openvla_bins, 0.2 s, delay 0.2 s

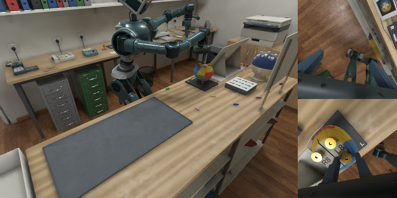R 371 -265 1231, 3 83 55, -99 10 -11, 36. L 324 -552 1458, 2 83 56, -13 55 -82, 110. Base. Camera 642, -2 -83 -56

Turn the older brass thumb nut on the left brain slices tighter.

102 118 116 128 128 128 84 128 128 128 128 128 128 255 128 128 128
